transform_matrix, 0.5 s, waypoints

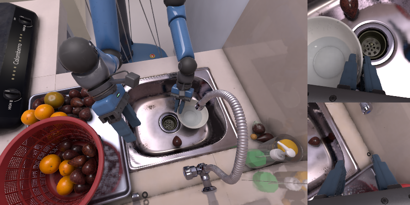R 478 -596 915, 69 -19 -70, 33 -78 54, 50. L 543 -343 627, 25 -50 -83, -97 -15 -19, 13. Camera 577 -665 1332, -21 37 -91, 84 54 3
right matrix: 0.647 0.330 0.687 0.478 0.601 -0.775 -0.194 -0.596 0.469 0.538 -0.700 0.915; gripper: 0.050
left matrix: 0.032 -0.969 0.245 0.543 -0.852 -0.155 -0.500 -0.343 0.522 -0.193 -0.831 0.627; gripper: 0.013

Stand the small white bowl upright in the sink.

right matrix: 0.783 -0.107 0.612 0.334 0.219 -0.874 -0.433 -0.593 0.582 0.473 -0.661 0.905; gripper: 0.061
left matrix: 0.026 -0.967 0.255 0.542 -0.854 -0.154 -0.497 -0.341 0.520 -0.205 -0.829 0.623; gripper: 0.038
